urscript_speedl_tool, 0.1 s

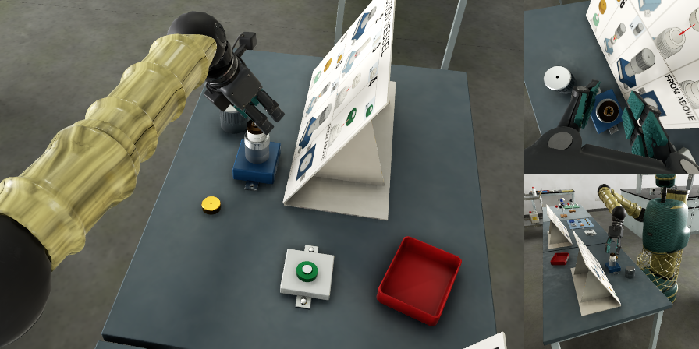R -6 659 798, 40 85 34, 64 0 -76, 50. Base. Camera 794, 0 72 70, 100 0 0

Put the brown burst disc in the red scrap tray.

speedl(in_tool([0.000, 0.001, 0.010, 0.00, 0.00, 0.00]), a=5)
rq_move(141)
set_base([0.000, 0.000, 0.00])
